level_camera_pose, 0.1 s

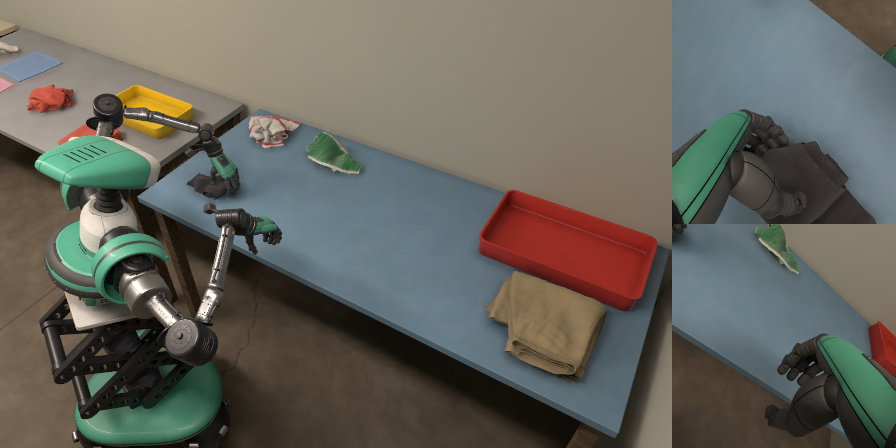R -256 1127 1118, -1 100 0, 54 0 84, 40, tips 15 19 124, 21 74 125, 4 75 126, -12 75 122, -28 77 109. L -469 1267 1563, -26 96 9, -79 -27 55, 62, tips 15 -8 124, 21 -85 126, 4 -85 125, -12 -86 122, -28 -88 109. Base. Camera 1296, -2 68 73, 100 3 0
R436782529499600500554500584040t500500500i500500500m500500500r500500500l500500500 L383817641474596509421473555062t500500500i500500500m500500500r500500500l500500500 B500500500

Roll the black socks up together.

R436782529499600500554500584041t500499500i500499500l500501500 L383818641474596509421473555062
